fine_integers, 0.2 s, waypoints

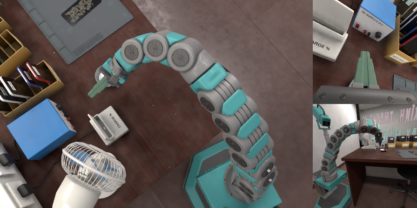R 581 400 818, -5 77 -63, 85 36 37, 0. Camera 295 320 1694, 18 -10 -98, -44 -90 1
58105,40021,81827,-11896,-21809,-9951,0

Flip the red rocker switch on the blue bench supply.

57996,42655,81203,-11230,-22155,-10148,0
